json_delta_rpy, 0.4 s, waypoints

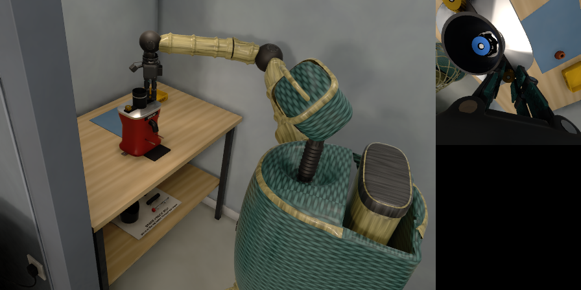R 762 -448 231, 0 0 -100, 46 -89 0, 22. Base. Camera 58 810 991, 24 -79 -57, -93 -35 10

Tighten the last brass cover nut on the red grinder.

{"arm": {"position": {"x": -0.8, "y": 1.2, "z": 0.3}, "rotation": {"roll": 0.0, "pitch": 0.0, "yaw": -48.8}, "grip": 0.13}, "base": {"forward": 0.0, "left": 0.0, "turn_left": -0.1}}
